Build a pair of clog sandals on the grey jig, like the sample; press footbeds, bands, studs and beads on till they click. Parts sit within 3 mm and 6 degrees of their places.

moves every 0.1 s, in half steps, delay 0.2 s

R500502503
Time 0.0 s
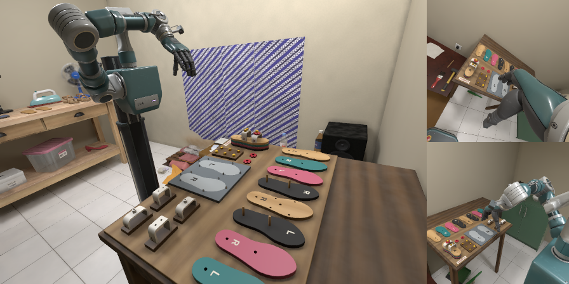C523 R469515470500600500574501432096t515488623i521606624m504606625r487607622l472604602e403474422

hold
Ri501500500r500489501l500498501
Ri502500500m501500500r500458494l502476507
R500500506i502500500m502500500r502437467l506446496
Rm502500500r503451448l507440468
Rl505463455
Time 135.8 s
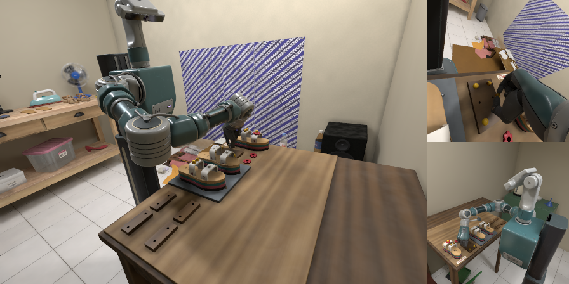C523 R509587441499600505480495598002t517533606i518557608m506543567r490541561l479540554e459541360

R456442413499458501500e465468473
R452454404499456501500e464468474
R456470410499458501500
R462486424499462501500
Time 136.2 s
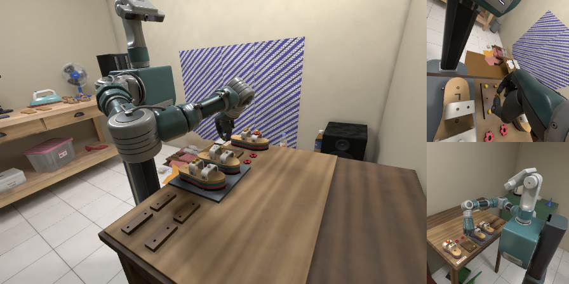C523 R501573425498600505456495590002t517533606i518557608m506543567r490541561l479540554e451534354

R473504447499472501500
R483516468499484501500
R492514488
R497506497499498501500
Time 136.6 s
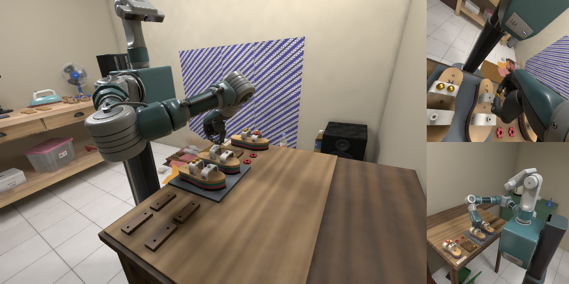C523 R495571411498600505437495578002t517533606i518557608m506543567r490541561l479540554e447533351

hold
hold
R500502506
R502504507
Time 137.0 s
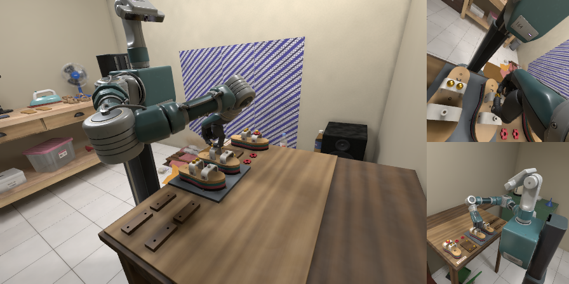C523 R494573409497600504435495576002t517533606i518557608m506543567r490541561l479540554e446534351

R502504507
R500504506
R500502506
R500502506
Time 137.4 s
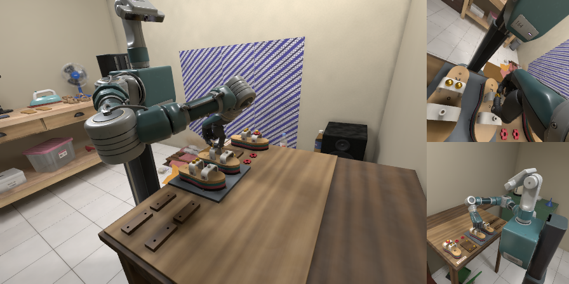C523 R494573410497600504435495576002t517533606i518557608m506543567r490541561l479540554e446534351

R499504504
hold
R499502501
hold
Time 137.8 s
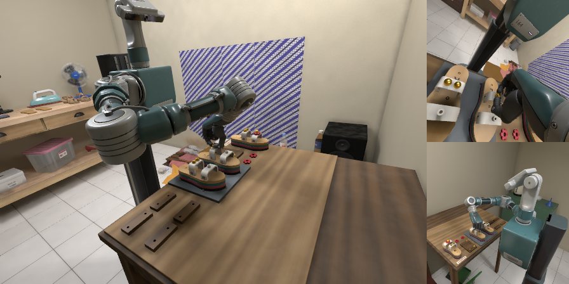C523 R494574410497600504435495576002t517533606i518557608m506543567r490541561l479540554e447535352

hold
hold
R500502503t501507496i502492495
Rt501508496i502491495
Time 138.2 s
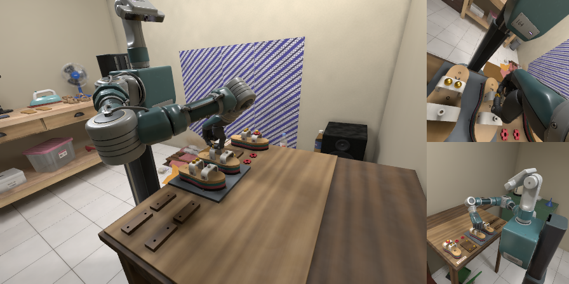C523 R494574410497600504435495576002t517533606i518557608m506543567r490541561l479540554e447535351

R499504504t500503499i500497499
Rt499499500i499501500
R499502501t500498500
R499498501t500497501i500502500
